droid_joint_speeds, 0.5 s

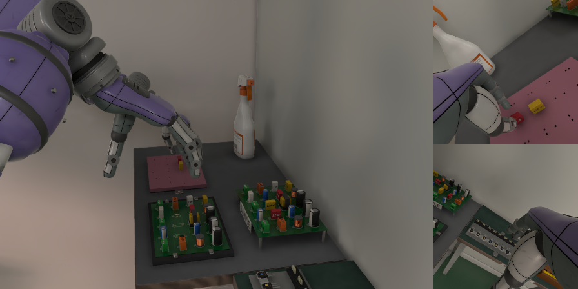R joints 156 65 -71 120 -88 101 -126, 459 -238 285, 0 0 -100, 100 0 0, 96, tips 15 -12 123, 21 106 124, 4 106 125, -13 107 122. L joints 133 87 -94 114 69 -57 35, 533 385 55, 5 1 -100, -100 -3 -5, 7, tips 15 -31 124, 16 -62 126, 6 -44 74, -10 -40 66. Torso joints 225. Base. Camera 467 -822 546, 14 92 -37, 99 -15 -1

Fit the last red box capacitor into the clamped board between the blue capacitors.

[0.00, 0.00, 0.00, 0.00, 0.00, 0.00, 0.00, 0.00, 0.000, 0.000, 0.000, 0.000, 0.000, 0.000, 0.000, 0.000, 0.000, 0.000, 0.000, 0.000, -0.08, 0.00, -0.04, 0.00, -0.08, 0.10, 0.05, 1.00, 0.000, -0.012, -0.001, 0.000, 0.010, 0.000, 0.000, 0.000, 0.000, 0.000, 0.000, 0.000, 0.000, 0.000, 0.000, 0.000]
